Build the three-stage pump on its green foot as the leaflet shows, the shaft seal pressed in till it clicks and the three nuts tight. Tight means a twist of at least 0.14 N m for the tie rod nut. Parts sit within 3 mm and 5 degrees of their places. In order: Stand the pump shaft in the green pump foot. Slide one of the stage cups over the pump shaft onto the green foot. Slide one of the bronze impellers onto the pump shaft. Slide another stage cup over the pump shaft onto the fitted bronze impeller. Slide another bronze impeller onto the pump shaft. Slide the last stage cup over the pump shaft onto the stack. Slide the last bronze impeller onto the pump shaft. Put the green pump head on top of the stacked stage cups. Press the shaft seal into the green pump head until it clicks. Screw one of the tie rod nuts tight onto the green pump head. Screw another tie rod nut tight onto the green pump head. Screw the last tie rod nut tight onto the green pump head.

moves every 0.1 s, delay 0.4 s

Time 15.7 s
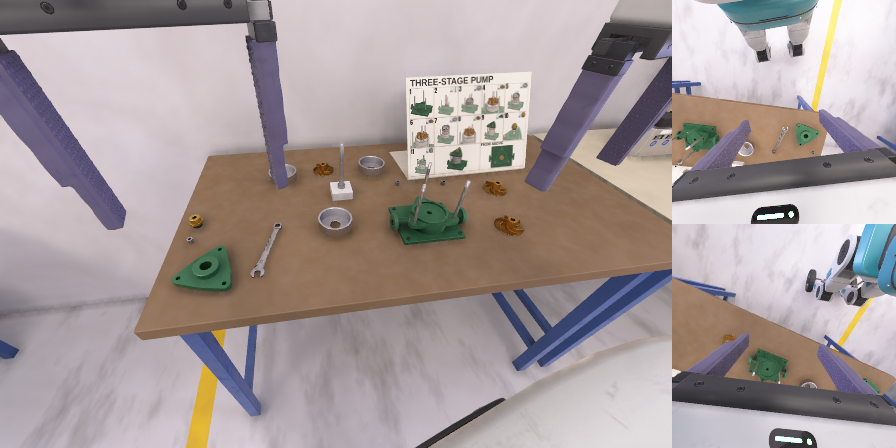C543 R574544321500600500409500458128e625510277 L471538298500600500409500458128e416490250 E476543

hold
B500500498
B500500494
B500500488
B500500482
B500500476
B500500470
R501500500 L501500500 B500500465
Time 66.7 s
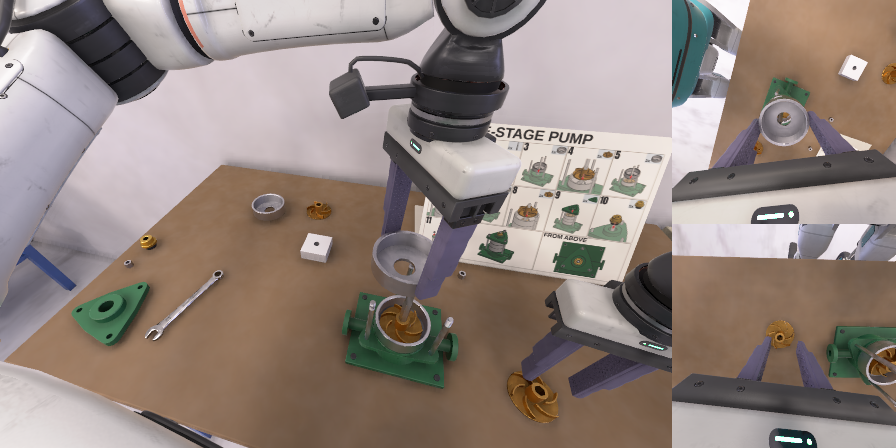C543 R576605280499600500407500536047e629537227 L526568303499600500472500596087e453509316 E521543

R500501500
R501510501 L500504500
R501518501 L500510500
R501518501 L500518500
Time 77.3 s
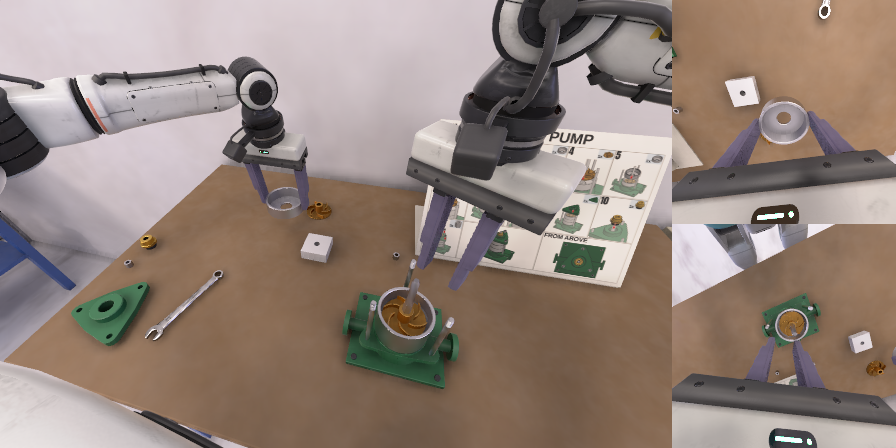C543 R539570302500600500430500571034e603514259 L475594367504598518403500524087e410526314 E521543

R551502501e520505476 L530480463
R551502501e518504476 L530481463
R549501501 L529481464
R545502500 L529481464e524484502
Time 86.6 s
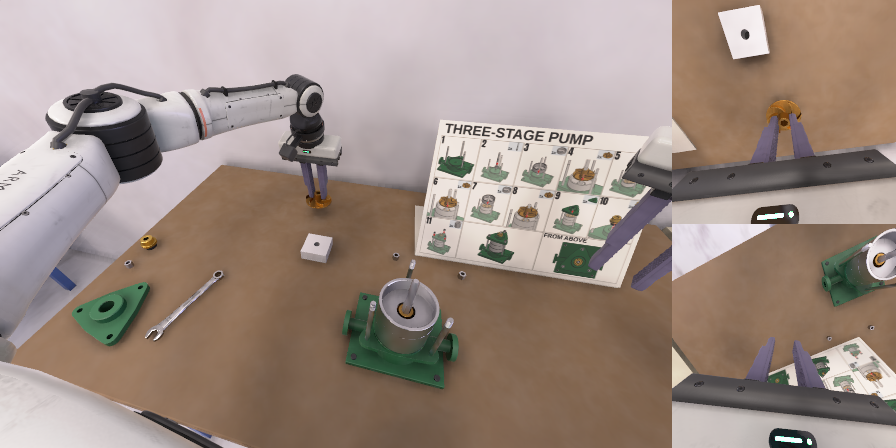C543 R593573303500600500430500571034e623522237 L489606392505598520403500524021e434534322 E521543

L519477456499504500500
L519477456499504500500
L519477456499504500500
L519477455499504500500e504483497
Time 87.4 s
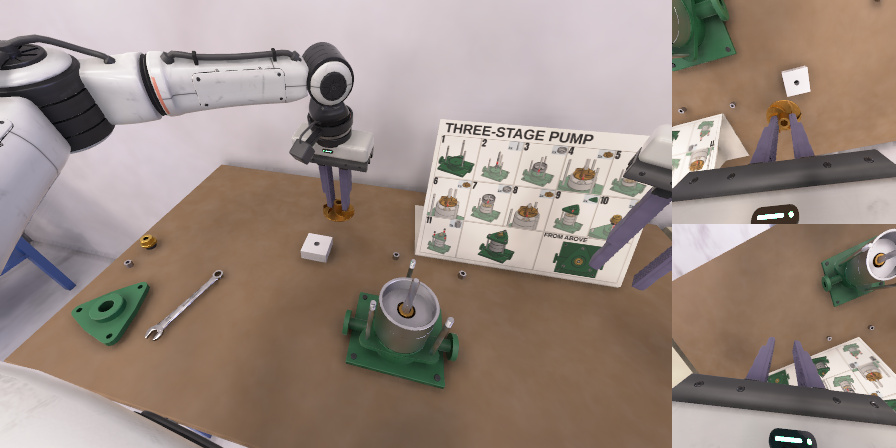C543 R593572304500600500430500571034e623522237 L504587357507598520406500534021e428520319 E521543

L519477456500504500500
L519478456500504500500e519480495
L520479456499504500500
L520484455499504500500
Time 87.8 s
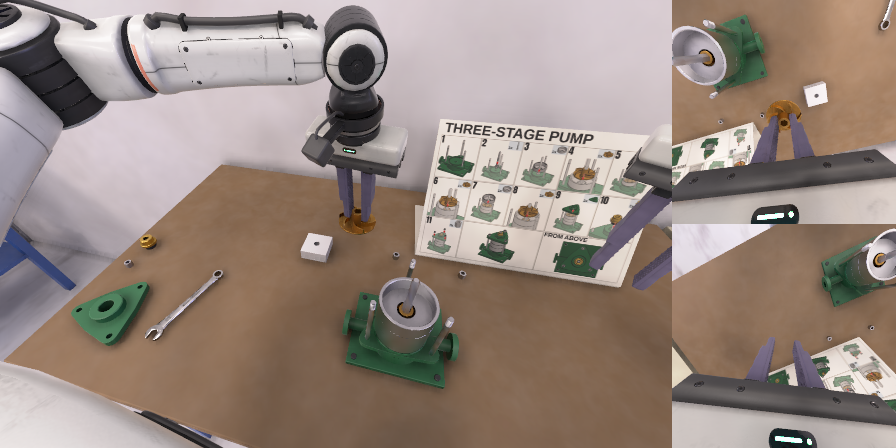C543 R593572303500600500430500571034e623522237 L512577337508598520408500539021e433514318 E521543

L519491456500503500500
L515497463500503500500
L511501473
L506501486499501500500
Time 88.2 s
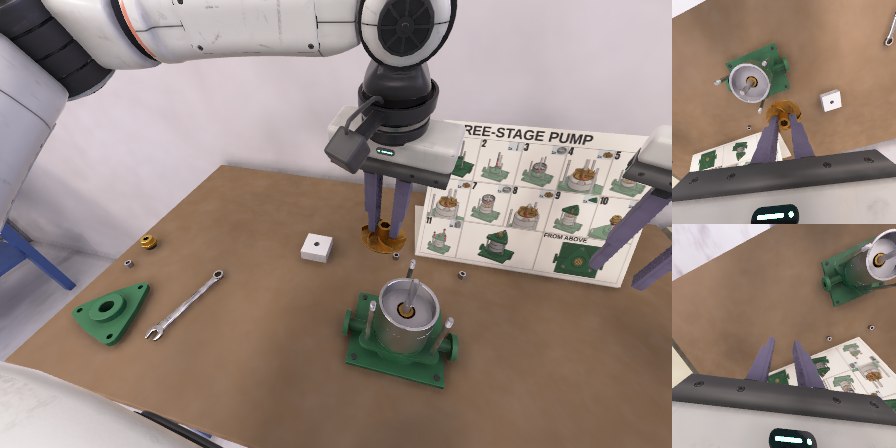C543 R593572304500600500430500571034e623522237 L521568317509598519410500545021e442506316 E521543

L502500496
hold
hold
hold
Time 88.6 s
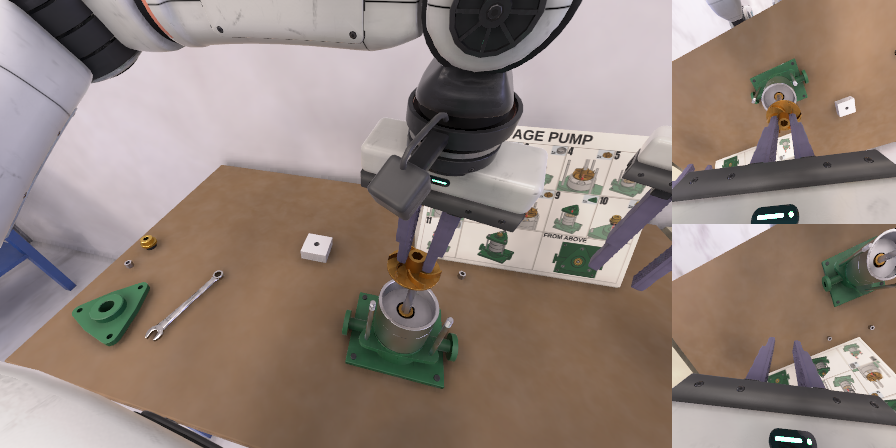C543 R593573304500600500430500571034e623522237 L527567303510598519412499548021e450504314 E521543

L500505500
L500509500500501499500
L500509500
L500508500
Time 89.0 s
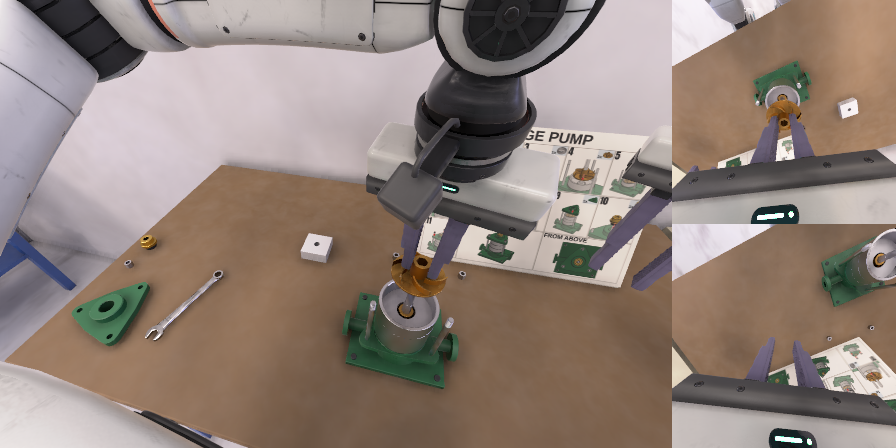C543 R593572304500600500430500571034e623522237 L527567302510598518412500548021e450504314 E521543

L500509500
L500511500e502501500
L500518500
L500523500
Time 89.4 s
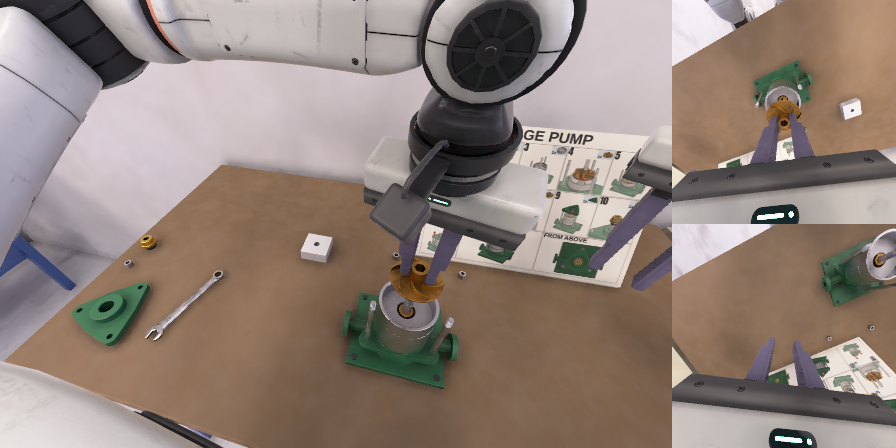C543 R593572304500600500430500571034e623522237 L527571302511598518413501549021e449506315 E521543

L500522500
L500517500
L500512500
L500508500
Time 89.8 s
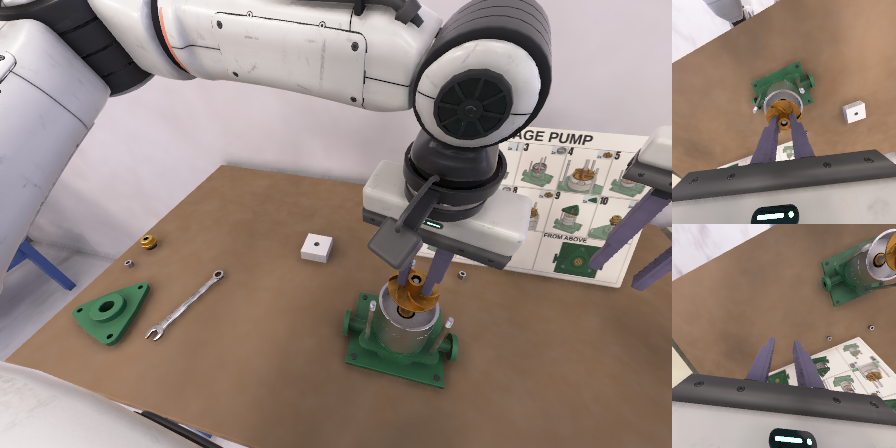C543 R593573304500600500430500571034e623522237 L527579302511598518413500549021e450509317 E521543

L500508500
L500510500
L500509500
L500507500
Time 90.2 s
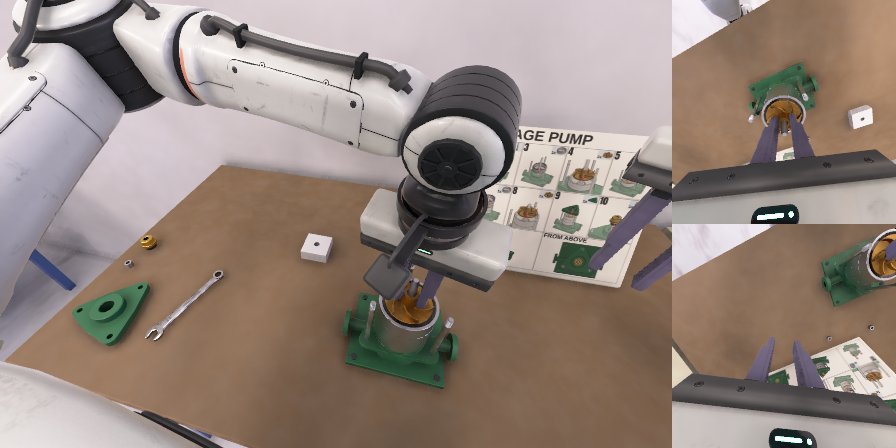C543 R593573304500600500430500571034e623522237 L527585302511598518413501549021e451512318 E521543

L500504500
hold
hold
L500501500500500501515
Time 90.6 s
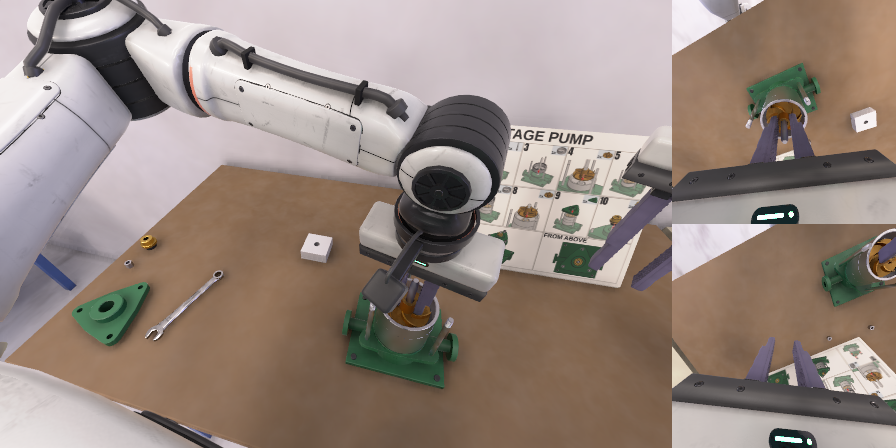C543 R593573304500600500430500571034e623522237 L527589302511598518413501549021e451514318 E521543

L500501500500500501513
L500501500500500500500
hold
hold
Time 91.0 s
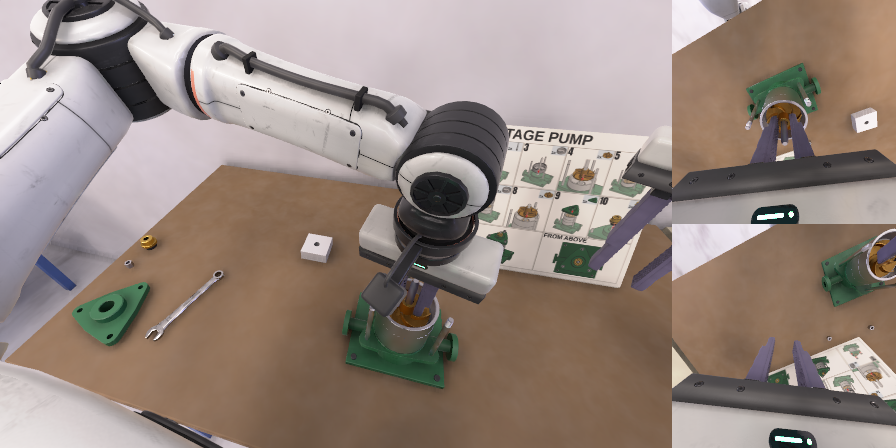C543 R593573304500600500430500571034e623522237 L528590302510598518413500549021e452514318 E521543

hold
L500492500
L500478500
L497465501500501500500e492482494
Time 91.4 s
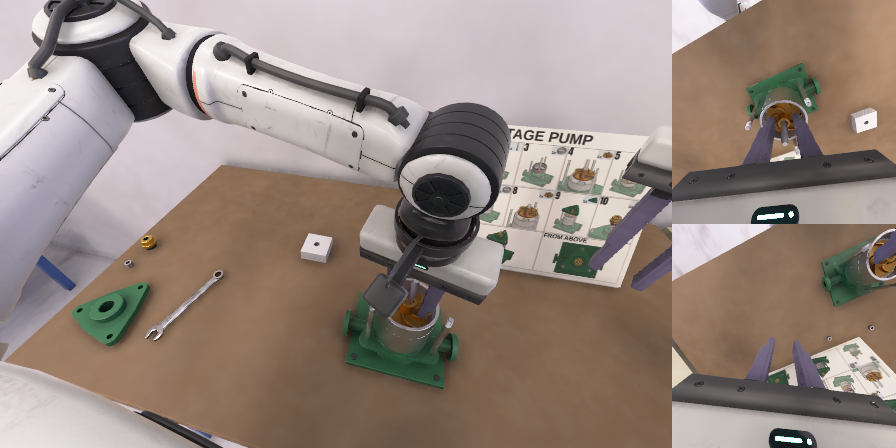C543 R593573303500600500430500571034e623522237 L527590302510598518413500549034e452514318 E521543

L489458501500502500504e484479493
L476466502499504501505
L460487503498506502500
L450504505498508502509
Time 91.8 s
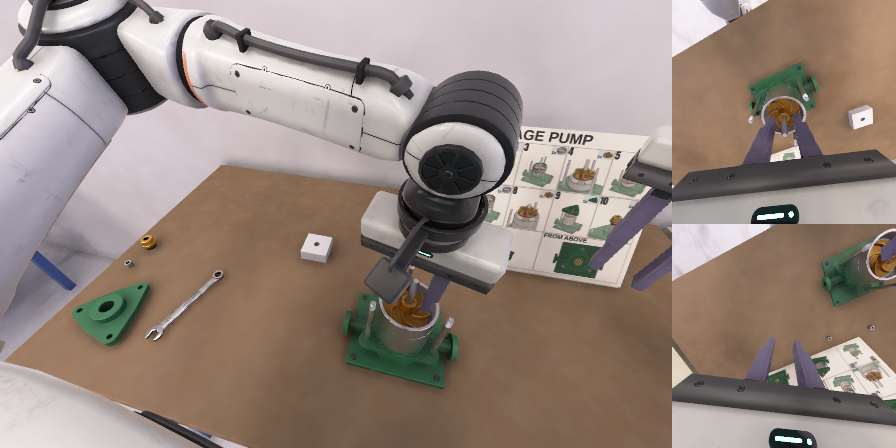C543 R593573304500600500430500571034e623522237 L527581302510598518413500549034e450509317 E521543

L447511505498509502500
L448513505498509502504
L448514505499509503500e446517488
L448514505499508503504e447517482
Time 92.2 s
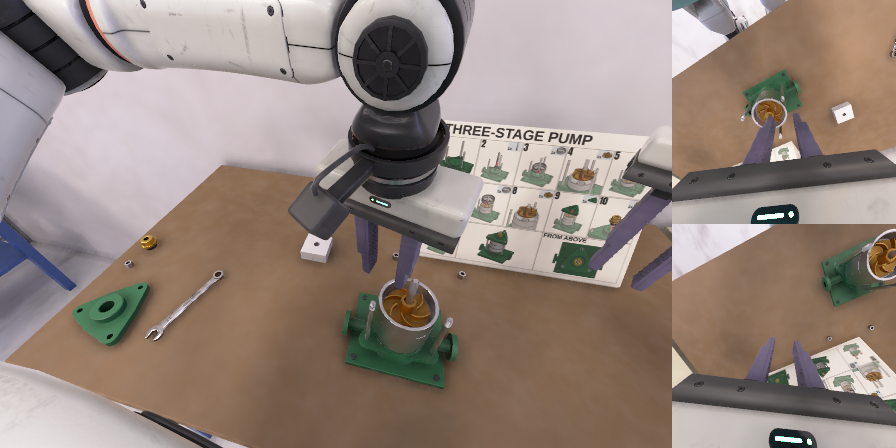C543 R593573304500600500430500571034e623522237 L511573304511598516418500557043e432509316 E521543

L448513504498508503500e448521478
L448514504498509503504e449523473
L448514505499509503500
L448513505499508503504
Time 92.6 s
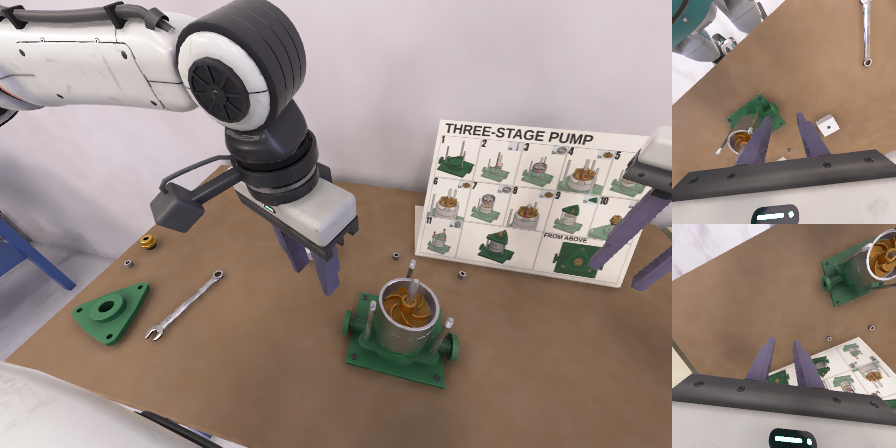C543 R593572304500600500430500571034e623522237 L488578306510599512426499567051e407517311 E521543

L448513505499508503500
L448513505498508503504
L448513505498509503500
L448513505499509503504
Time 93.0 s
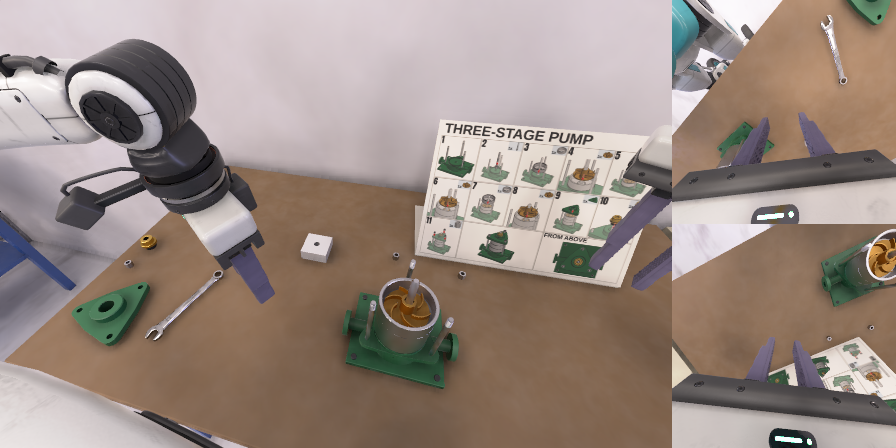C543 R593572304500600500430500571034e623522237 L465585308509599509436499577059e385528296 E521543

L448513505499508503500
L448513506499508503504e487517457
L447513506499509503500e490515460
L448513506499509503504e494510466
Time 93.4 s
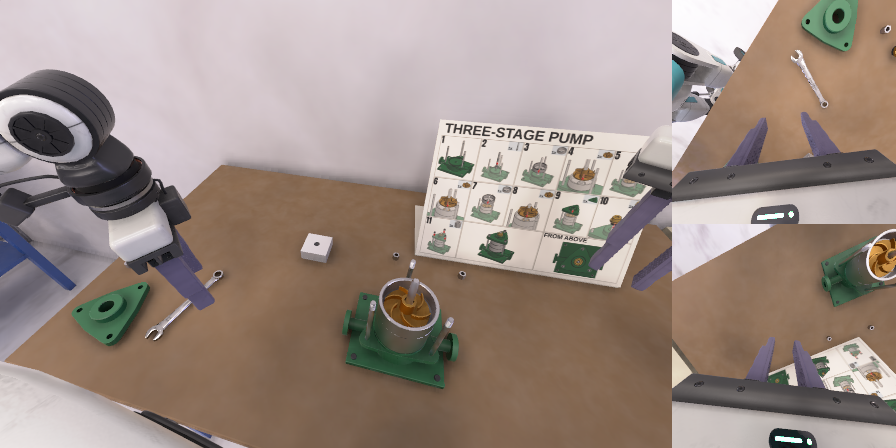C543 R593572304500600500430500571034e623522237 L441591310507600505447499585067e371538274 E521543

L448513505499508503500e496507469
L448513506499508503504e498505475
L448513506499509503500e499504479
L457516505499507503500e500503486
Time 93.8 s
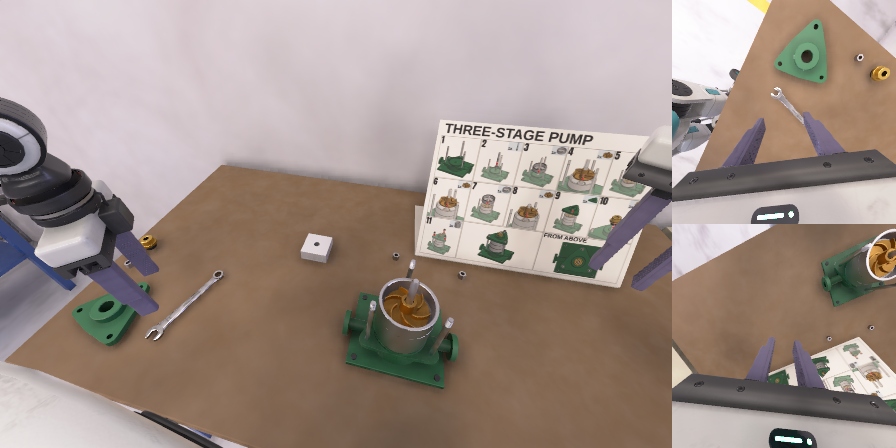C543 R593572304500600500430500571034e623522237 L418597312504600502459500591075e366544256 E521543

L472520504500504502500
L485517502501502502500
hold
L500501501500500501504
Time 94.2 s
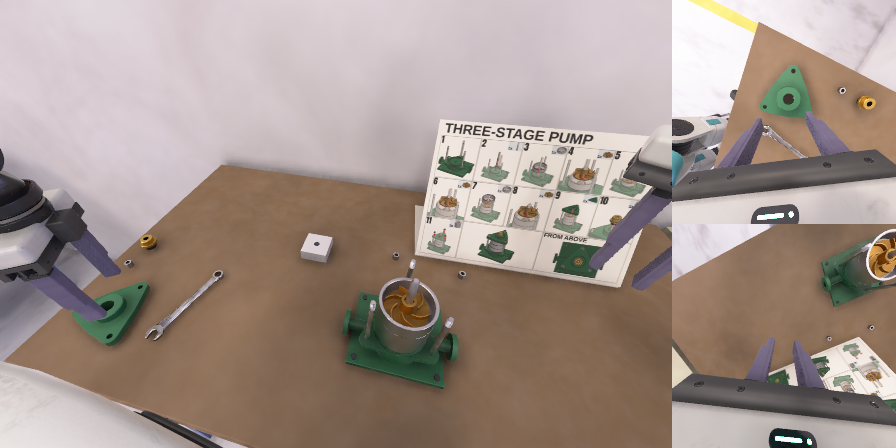C543 R593572304500600500430500571034e623522237 L397603314502600500471501596079e365546246 E521543

L500500501500500500500
hold
hold
L501499500500500500497
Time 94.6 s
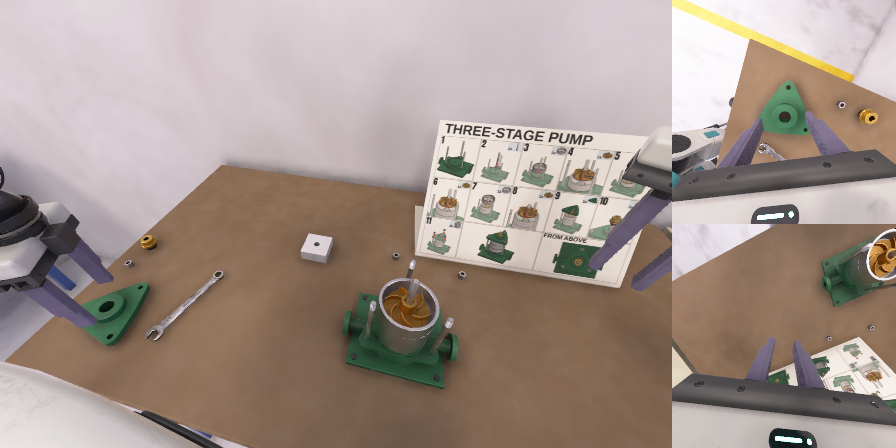C543 R593573304500600500430500571034e623522237 L393608314500600500472500596079e365546244 E521543

hold
hold
hold
L500509501
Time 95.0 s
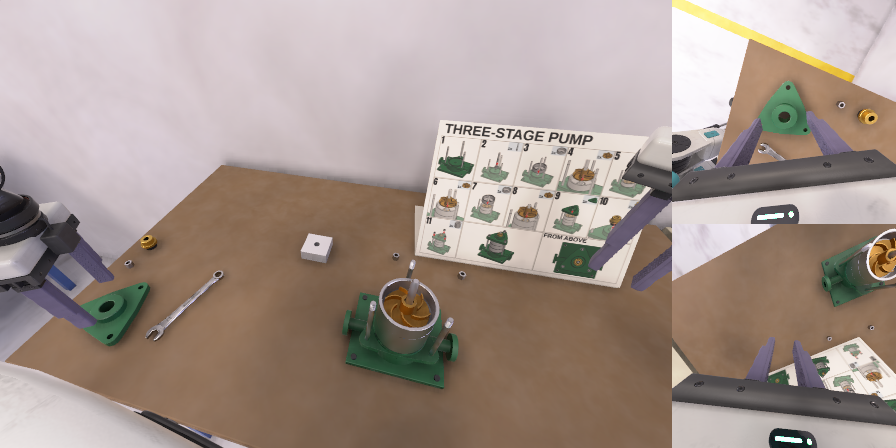C543 R593573304500600500430500571034e623522237 L393608314500600500472500596083e365546244 E521543

L500518501
L500518501
L500513500
L500508500
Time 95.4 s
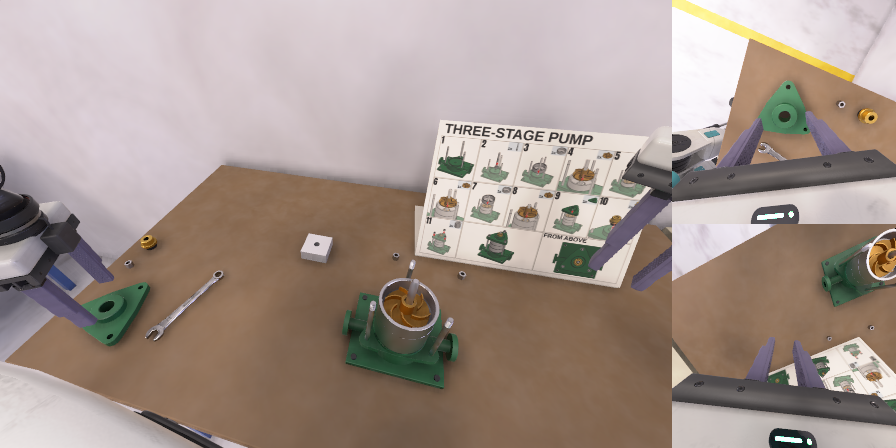C543 R593573304500600500430500571034e623522237 L393609314500600500472500596080e365546244 E521543

L500505500
hold
L500501500
L500500500500500500460
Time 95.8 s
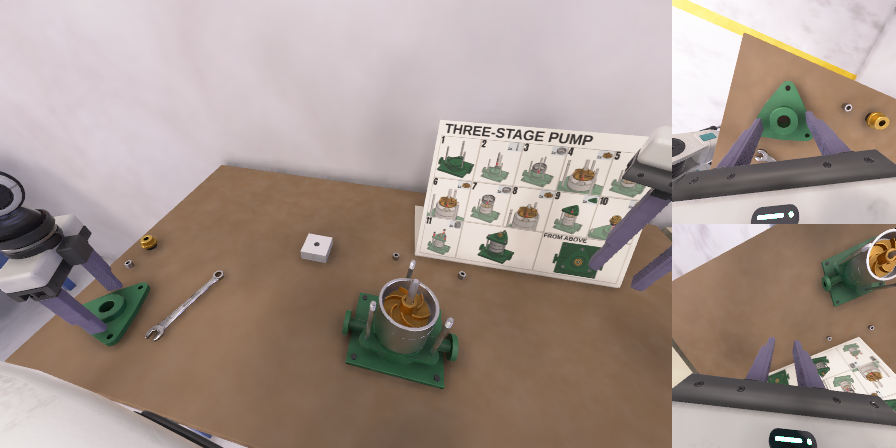C543 R593573304500600500430500571034e623522237 L393615314500600500473500596080e365545244 E521543

L500500500500500500460
L500500500500500500460
hold
L500500500500500500460
L500500500500500500490
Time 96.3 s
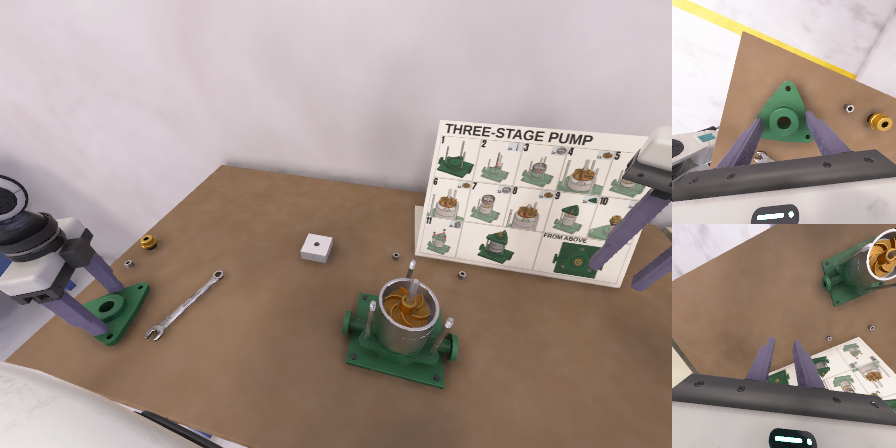C543 R593573304500600500430500571034e623522237 L393616314500600500473500596080e365545244 E521543

L500498500500500500490
L500489500500500500490
L500479500e500503500
L501474501e500505500
L501473500
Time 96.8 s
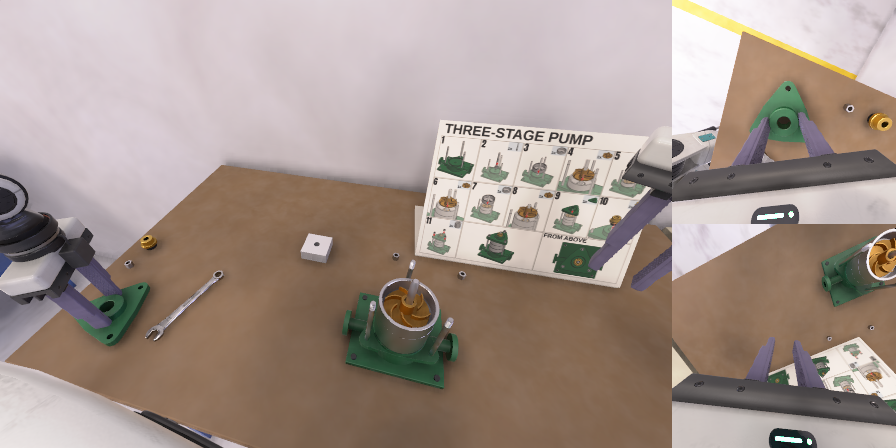C543 R593573304500600500430500571034e623522237 L393616314500600500473500596053e365545244 E521543

L500482500
hold
L501497500
hold
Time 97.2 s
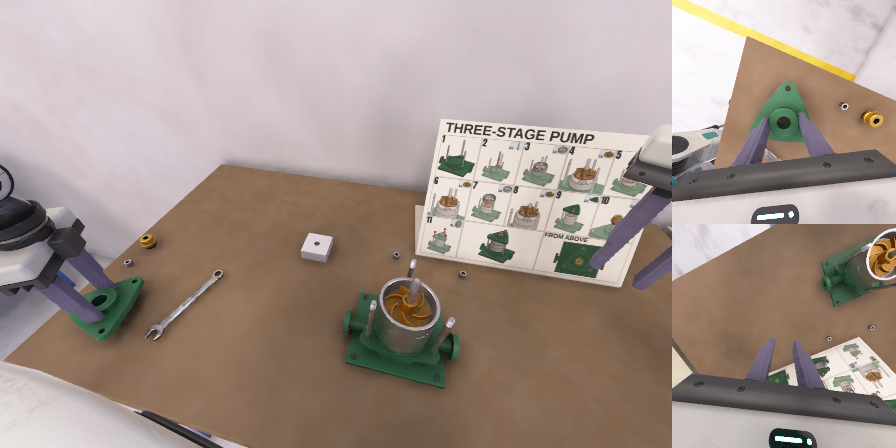C543 R593572303500600500430500571034e623522237 L393608314501600500472500596053e365546244 E521543

hold
hold
L512493499
L526488498500499500500
L538483496500498500500
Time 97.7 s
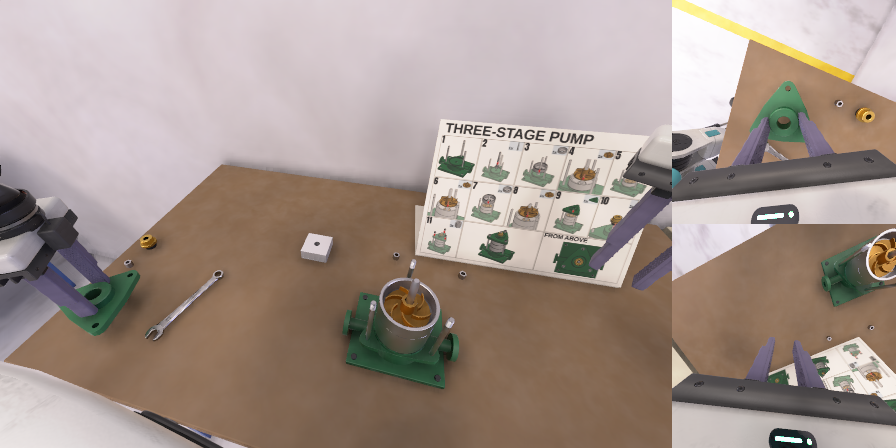C543 R593572303500600500430500571034e623522237 L393606314500600500473500596053e365546245 E521543

L545480495500497500500
L549480495500497500500
L550480496500497500500
L550480496500497499500
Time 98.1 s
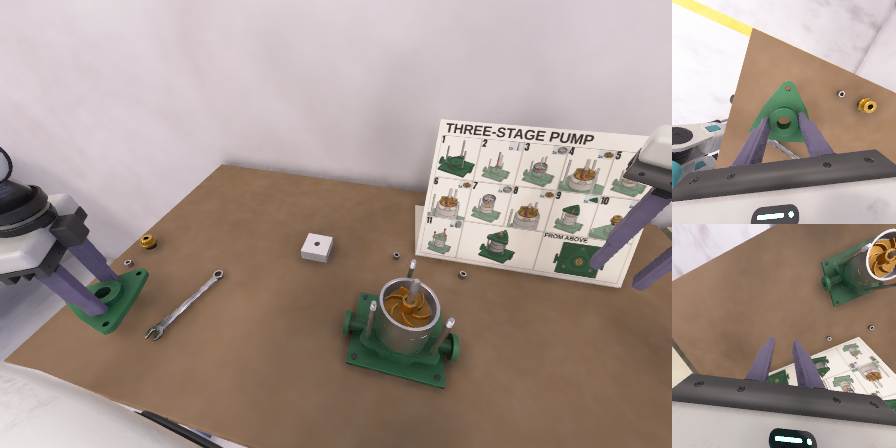C543 R593572303500600500430501571034e623522237 L403602314500600500471500596053e365545249 E521543

L550479495500497499500
L550479495
L550479495500498500500
L551479495500497499500e528480548
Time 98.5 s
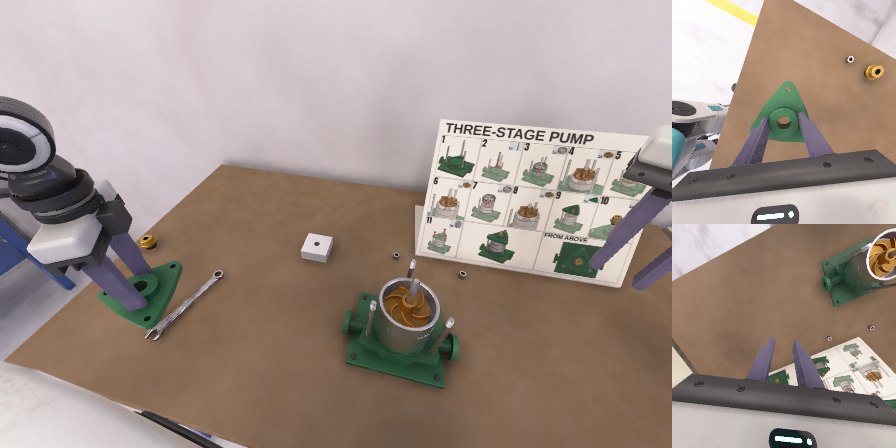C543 R593572303500600499430501571034e623522237 L425594312500600500466500594053e368540265 E521543

L551480496500497499500e531476545
L550479496500497499500
L550479496500497500500
L551479496500497499500
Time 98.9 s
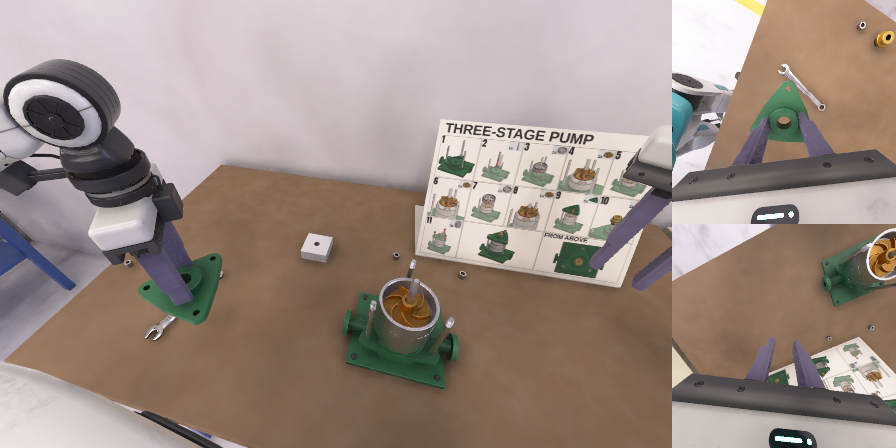C543 R593572303500600500430501571034e623522237 L447587309500600500462500593053e377533286 E521543

L551479496501497499500
L550479495501497499500e548475524
L550479495500497499500e549476519
L550479496500497499500e549479515
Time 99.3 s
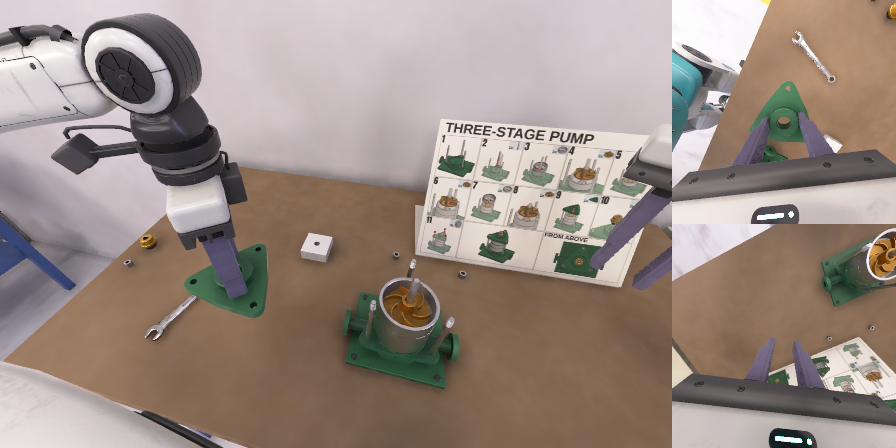C543 R593572303500600500430501571034e623522237 L469578307500600500458500591053e395523304 E521543

L550480496500498499500e550481510
L550483495500498499500e550483506
L551486495501497500500e550485503
L551492495501497499500e550489500
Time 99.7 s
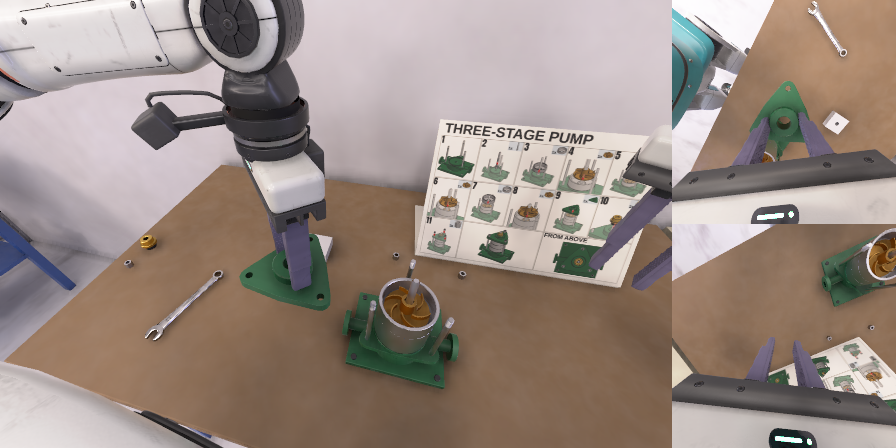C543 R593572303500600500430501571034e623522237 L491571305499600500454500589053e418513314 E521543

L549497495500497499500e547494498
L540499497e538497497
L529499498500498499500e527498497
L514498499e513499498
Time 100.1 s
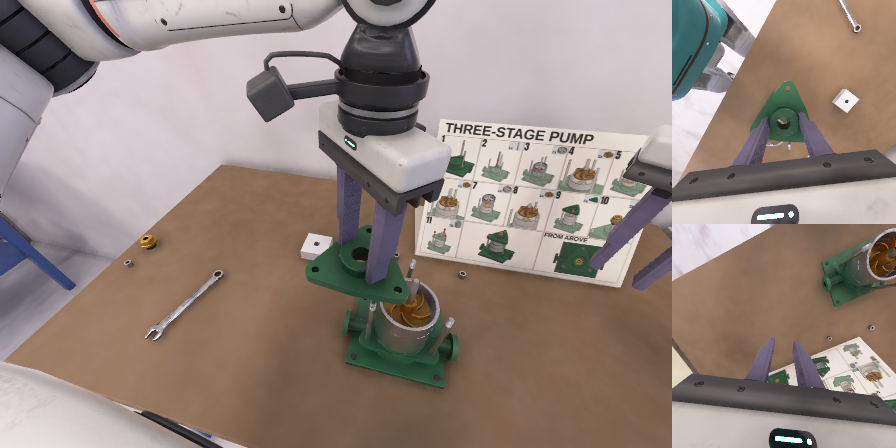C543 R593572303500600500430501571034e623522237 L514566303499600500450500587053e441507316 E521543

L503497500e502499499
Le499498499
hold
L500498500
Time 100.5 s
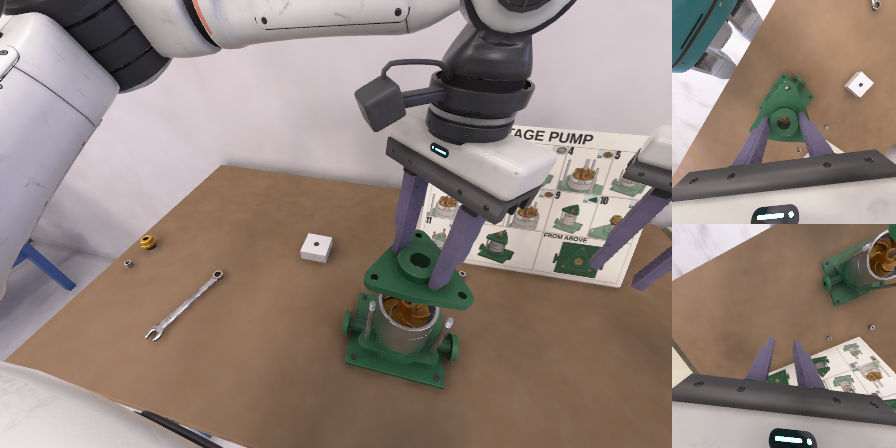C543 R593573304500600500430500571034e623522237 L527567302500600500448500585053e454506315 E521543

L500502500
L499508500
L499514500
L500517500
